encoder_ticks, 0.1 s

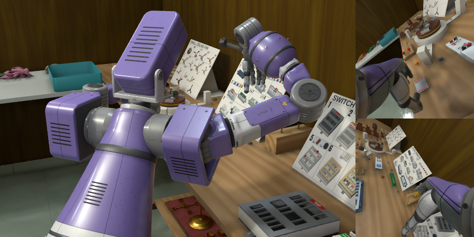R joints 150 58 -72 110 -94 99 -129, 497 -226 309, 0 0 -100, 100 0 0, 96, tips 15 -12 123, 21 106 124, 4 106 125, -13 107 122. L joints 123 31 -94 62 54 -79 83, 714 269 32, 0 0 -100, -69 -72 0, 29, tips 16 -16 108, 16 -77 108, 6 -43 74, -10 -40 66. Torso joints 293. Base. Camera -880 -579 696, 86 39 -34, 41 -91 -3
3750,2708,1227,3299,983,3176,577,96,15,-12,123,21,106,124,4,106,125,-13,107,122,3450,2400,981,2757,2662,1150,2990,29,16,-16,108,16,-77,108,6,-43,74,-10,-40,66,293,0,0,2048

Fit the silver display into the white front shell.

3750,2708,1227,3299,983,3176,577,96,15,-12,123,21,106,124,4,106,125,-13,107,122,3449,2399,981,2756,2661,1152,2991,25,16,-21,107,16,-73,107,6,-43,73,-10,-40,65,293,0,0,2048
